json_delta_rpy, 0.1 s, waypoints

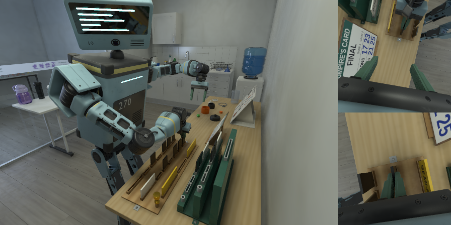R 314 213 68, 0 39 -92, 100 -1 0, 5. L 341 390 273, 0 -35 -94, -100 0 0, 77. Base. Camera 660 -675 632, -42 82 -38, 89 45 -1

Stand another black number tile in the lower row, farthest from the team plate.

{"right": {"position": {"x": 0.0, "y": -0.1, "z": 14.2}, "grip": 0.00}, "left": {"position": {"x": -0.1, "y": -0.2, "z": 0.1}, "rotation": {"roll": 0.6, "pitch": 0.1, "yaw": -0.3}}, "base": {"forward": -0.5, "left": 0.3, "turn_left": 0.0}}
